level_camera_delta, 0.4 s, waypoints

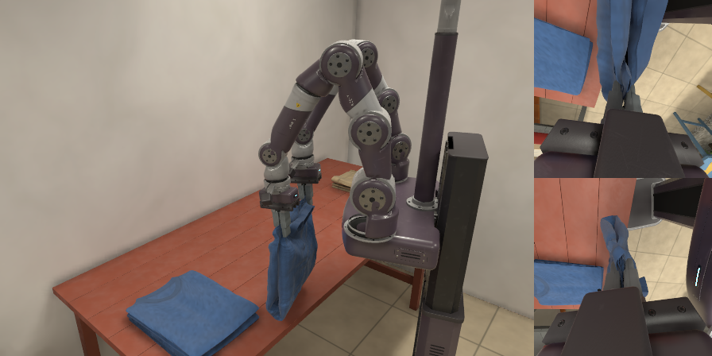R 114 552 1153, 10 99 -4, 93 -11 -35, 9. L 35 551 977, 11 99 -4, 86 -12 -49, 8. Base. Camera 1690, -1 38 93, 100 2 0

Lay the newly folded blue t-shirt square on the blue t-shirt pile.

R499500500500500500496 L499500500500501501496 B539610440
